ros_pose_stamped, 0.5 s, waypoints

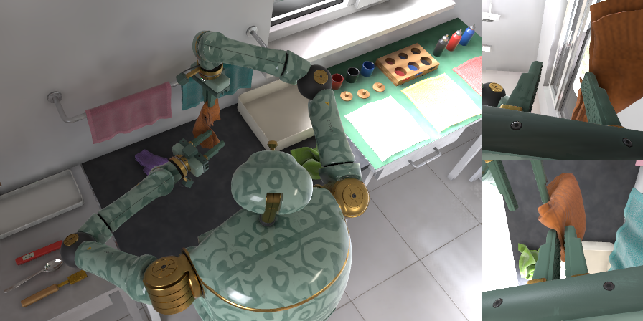R 510 -85 418, -1 1 -100, 96 27 0, 7. L 451 -73 309, 26 -96 6, 96 26 -1, 46. Base. Camera -289 329 1451, 46 -32 -83, -49 -87 6
right_pose: {position: {x: 0.5099, y: -0.0853, z: 0.4183}, orientation: {x: -0.603, y: -0.798, z: -0.001, w: 0.005}}
right_gripper: {position: 0.0071}
left_pose: {position: {x: 0.4510, y: -0.0728, z: 0.3093}, orientation: {x: 0.415, y: 0.548, z: -0.443, w: 0.576}}
left_gripper: {position: 0.0462}
base: {forward: 0.0000, left: 0.0000, turn_left: 0.000}

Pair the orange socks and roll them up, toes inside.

right_pose: {position: {x: 0.5083, y: -0.0780, z: 0.4177}, orientation: {x: -0.603, y: -0.798, z: -0.002, w: 0.005}}
right_gripper: {position: 0.0078}
left_pose: {position: {x: 0.4509, y: -0.0729, z: 0.3093}, orientation: {x: 0.415, y: 0.548, z: -0.443, w: 0.576}}
base: {forward: 0.0000, left: 0.0001, turn_left: 0.000}
